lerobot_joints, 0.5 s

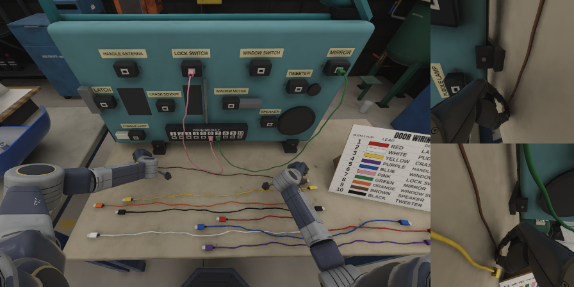R joints 55 21 -68 75 -35 -61 18, 518 -390 15, -7 -70 -71, 99 -10 0, 4, tips 15 32 124, 17 58 126, 6 43 70, -10 40 63, -21 40 56. L joints 38 66 -124 62 11 -58 60, 596 374 14, 5 71 -70, -100 7 0, 4, tips 15 -32 124, 17 -58 126, 6 -43 71, -10 -40 62, -21 -40 56. Torso joints 590. Base. Head 0 48. Camera 112 0 710, 67 0 -75, 0 -100 0
{"right_j1.pos": 54.6, "right_j2.pos": 20.6, "right_j3.pos": -67.8, "right_j4.pos": 75.3, "right_j5.pos": -35.0, "right_j6.pos": -60.8, "right_j7.pos": 18.0, "right_grip.pos": 4, "right_thumb_x.pos": 15.3, "right_thumb_y.pos": 32.1, "right_thumb_z.pos": 124.0, "right_index_x.pos": 16.7, "right_index_y.pos": 58.4, "right_index_z.pos": 125.7, "right_middle_x.pos": 6.5, "right_middle_y.pos": 43.4, "right_middle_z.pos": 70.3, "right_ring_x.pos": -10.0, "right_ring_y.pos": 40.5, "right_ring_z.pos": 62.6, "right_little_x.pos": -20.9, "right_little_y.pos": 39.5, "right_little_z.pos": 56.2, "left_j1.pos": 37.6, "left_j2.pos": 66.4, "left_j3.pos": -123.6, "left_j4.pos": 61.9, "left_j5.pos": 11.3, "left_j6.pos": -57.8, "left_j7.pos": 59.7, "left_grip.pos": 4, "left_thumb_x.pos": 15.2, "left_thumb_y.pos": -32.0, "left_thumb_z.pos": 124.0, "left_index_x.pos": 16.6, "left_index_y.pos": -58.4, "left_index_z.pos": 125.6, "left_middle_x.pos": 5.9, "left_middle_y.pos": -43.3, "left_middle_z.pos": 70.8, "left_ring_x.pos": -9.8, "left_ring_y.pos": -40.3, "left_ring_z.pos": 62.4, "left_little_x.pos": -21.0, "left_little_y.pos": -39.5, "left_little_z.pos": 56.2, "t1.pos": 590.2, "forward.pos": 0.0, "left.pos": 0.0, "turn_left.pos": 0.0, "pan.pos": 0.0, "tilt.pos": 48.0}

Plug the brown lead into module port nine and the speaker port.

{"right_j1.pos": 54.6, "right_j2.pos": 20.6, "right_j3.pos": -67.8, "right_j4.pos": 75.4, "right_j5.pos": -34.9, "right_j6.pos": -60.9, "right_j7.pos": 17.9, "right_grip.pos": 0, "right_thumb_x.pos": 17.3, "right_thumb_y.pos": 49.8, "right_thumb_z.pos": 118.2, "right_index_x.pos": 19.2, "right_index_y.pos": 40.6, "right_index_z.pos": 118.9, "right_middle_x.pos": 6.5, "right_middle_y.pos": 43.5, "right_middle_z.pos": 64.3, "right_ring_x.pos": -9.9, "right_ring_y.pos": 41.3, "right_ring_z.pos": 56.9, "right_little_x.pos": -21.2, "right_little_y.pos": 40.8, "right_little_z.pos": 52.1, "left_j1.pos": 37.7, "left_j2.pos": 66.5, "left_j3.pos": -123.6, "left_j4.pos": 62.1, "left_j5.pos": 11.4, "left_j6.pos": -57.9, "left_j7.pos": 59.6, "left_grip.pos": 0, "left_thumb_x.pos": 17.2, "left_thumb_y.pos": -49.6, "left_thumb_z.pos": 118.2, "left_index_x.pos": 18.9, "left_index_y.pos": -42.6, "left_index_z.pos": 119.7, "left_middle_x.pos": 6.0, "left_middle_y.pos": -43.5, "left_middle_z.pos": 65.8, "left_ring_x.pos": -9.7, "left_ring_y.pos": -41.3, "left_ring_z.pos": 56.8, "left_little_x.pos": -20.8, "left_little_y.pos": -40.3, "left_little_z.pos": 52.8, "t1.pos": 590.1, "forward.pos": 0.0, "left.pos": 0.0, "turn_left.pos": 0.0, "pan.pos": 0.2, "tilt.pos": 48.0}
